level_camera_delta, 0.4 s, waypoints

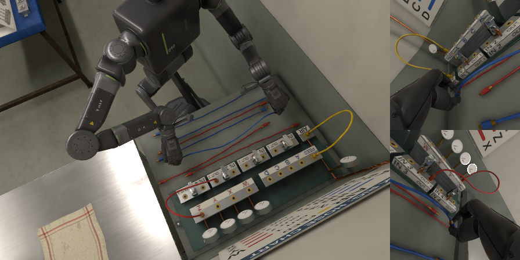R -148 981 251, -16 96 -23, 37 -16 -92, 1, tips 16 36 124, 16 59 126, 7 45 63, -10 43 56, -22 41 51. L 309 986 478, 29 96 -5, -51 20 84, 1, tips 15 -37 124, 15 -60 126, 7 -45 63, -10 -43 56, -22 -42 51. Base. Camera 1076, -6 93 37, 100 7 0

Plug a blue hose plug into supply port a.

R596454497505509452499t502515495i503482493m500500500r500500500l501499501 L549461492462486532499t502482493i503518493m500501501r500500500l501500500
